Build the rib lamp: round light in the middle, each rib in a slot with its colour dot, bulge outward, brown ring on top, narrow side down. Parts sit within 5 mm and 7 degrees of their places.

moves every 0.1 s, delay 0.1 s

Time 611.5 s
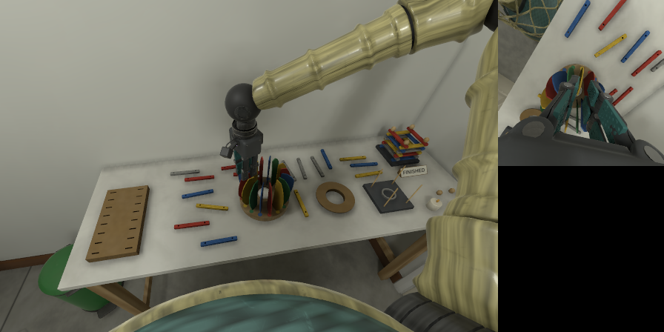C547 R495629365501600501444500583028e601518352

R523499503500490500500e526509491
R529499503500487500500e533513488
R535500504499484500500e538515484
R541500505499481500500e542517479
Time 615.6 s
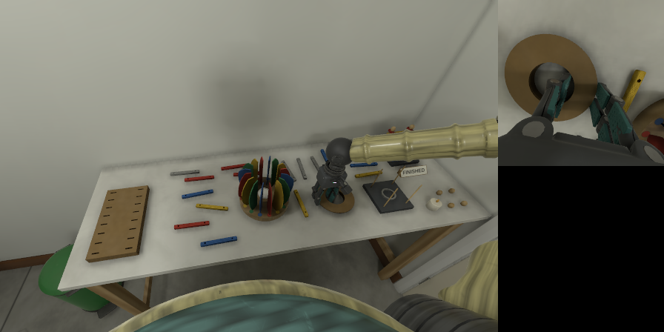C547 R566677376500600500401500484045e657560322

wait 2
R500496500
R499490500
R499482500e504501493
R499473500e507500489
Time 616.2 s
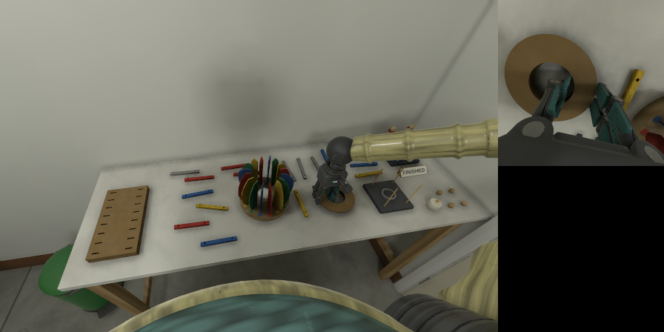C547 R566675376500600500401500484045e657560321

R495463499e506496489
R491455499e503492492
R484447499499499500500e499486497
R479443499499498500500e495481502
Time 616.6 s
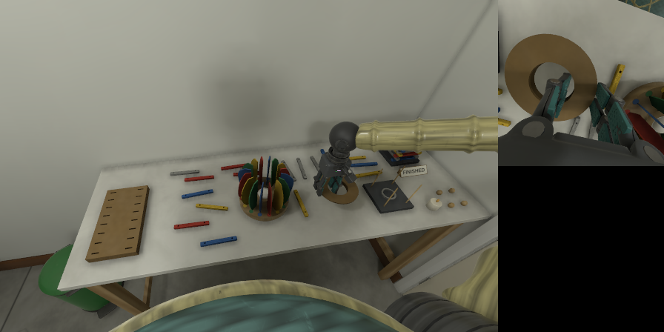C547 R564656376500600500401500483045e660557316

R472447499500497499500e489475510
R466455499500497499500
R460464498499497500500
R455473497499496500500
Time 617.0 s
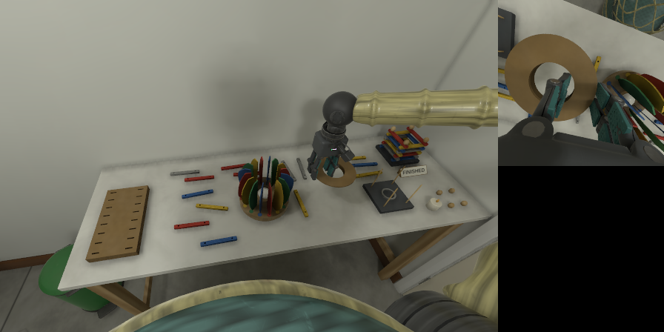C547 R553637375500600501402501480045e655548320

R449483497500495500500e463469533
R443491497500495501500e456473537
R443497497500496501500e454477536
R447499497500496501500e454481533
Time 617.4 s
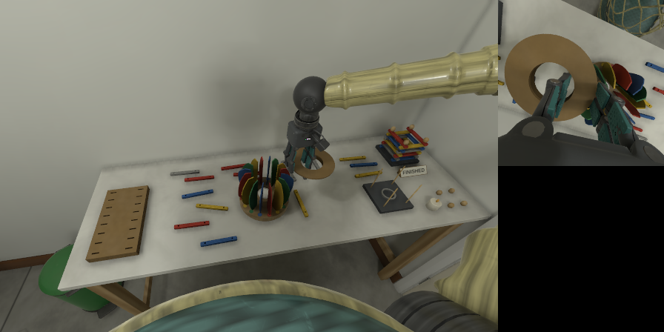C547 R532629374501600500404501473045e639534334

R453500497500496501500e459484527
R458500497500496501500e463489523
R464501498500497501500e469493519
R471501499500497501500e473495515
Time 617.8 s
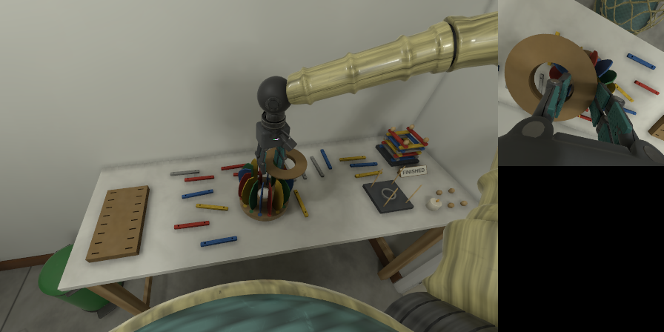C547 R509628372501600500406501467045e616526349

R478503499e479497511
R483505499e484499509
R489506499500499500500e489501507
R495506499
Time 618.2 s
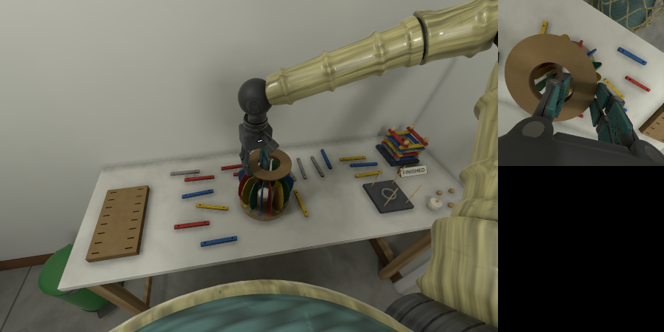C547 R500630371500600500406500465045e609525352

R498505499
R500503500
hold
hold
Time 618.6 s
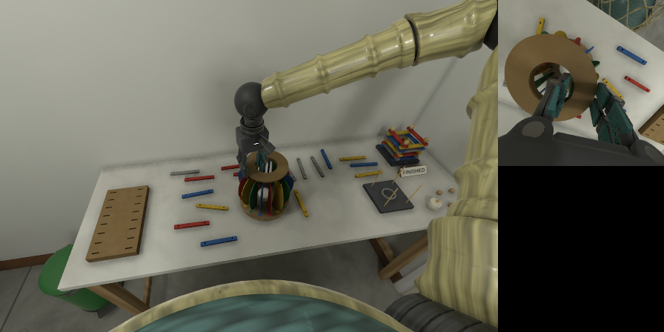C547 R499632371500600499407500464045e607525353

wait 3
R499502499
R499504499
R500506499
R500507500
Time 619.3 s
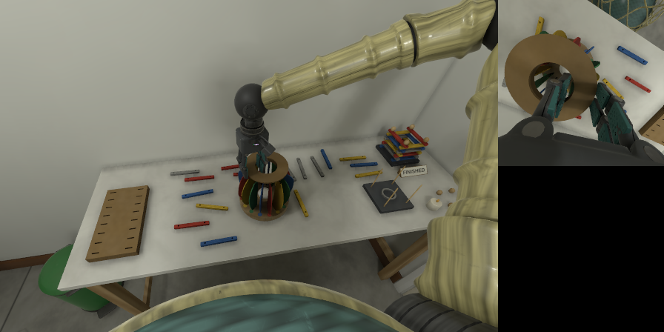C547 R499633371500600499407500464045e607525354

R500507500
R500506500
R500506499501500500500
R500505499
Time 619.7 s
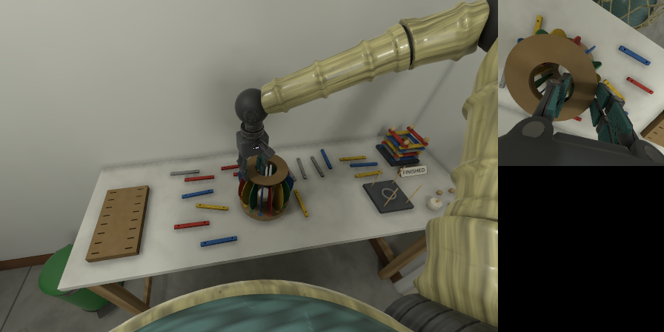C547 R499636371500600499407500464045e606526354

R500504500
R499503500
R499503500e501505502
Re502506502
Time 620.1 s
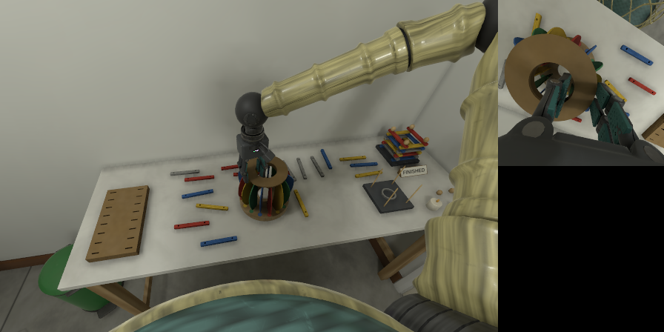C547 R499638371500600500407500464045e606527355

hold
hold
hold
R500501500500500500527
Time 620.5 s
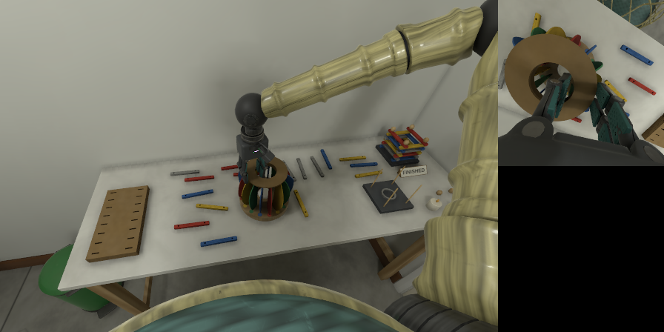C547 R499638371500600500407500464045e606528356

hold
hold
hold
R499499499
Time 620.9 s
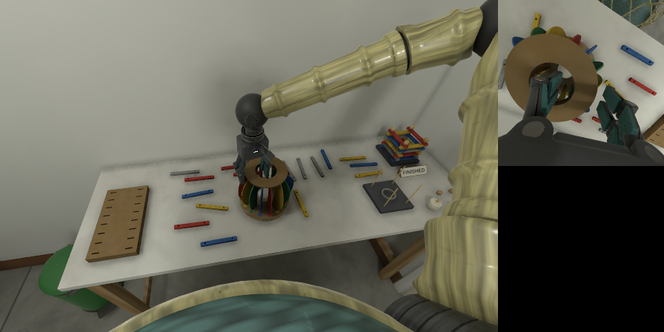C547 R499639371500600500407500464072e606529355

hold
hold
hold
R500496500
R500490500
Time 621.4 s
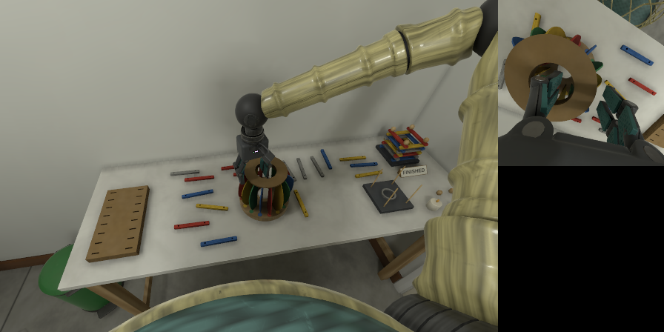C547 R499638371500600500407500464072e606529355

R500482499
R499474499
R499464497e507486489
R499459494e509485487
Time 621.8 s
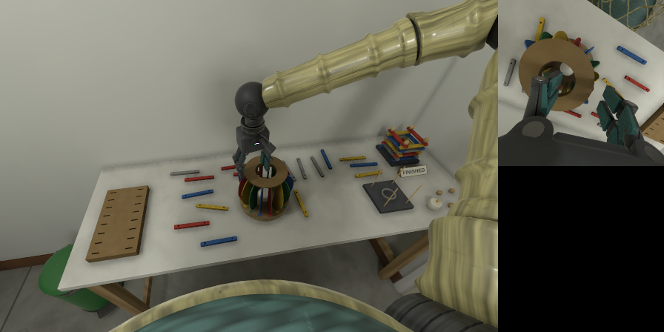C547 R499627370500600500407500464072e609523351

R500462488e507485487
R500468482e507486487
R499477477e506488489
R499485474e504491492
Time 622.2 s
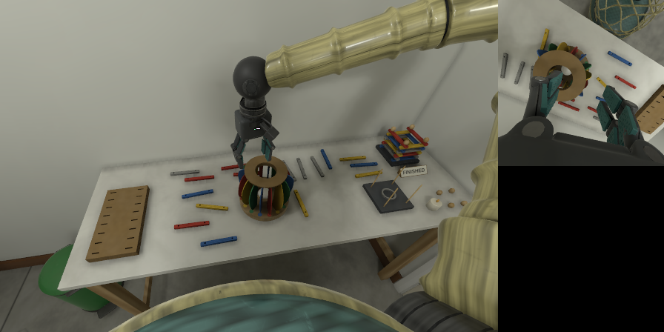C547 R499613365500600500407500464072e612518347

R499493476
R500499480
R500500487
R499500492
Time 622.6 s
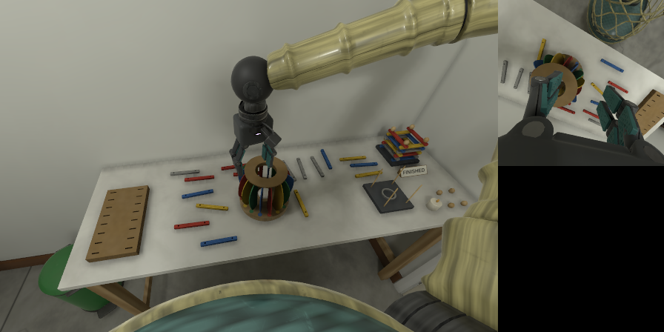C547 R499611354500600500407500464072e613514344

R499500496
hold
hold
hold
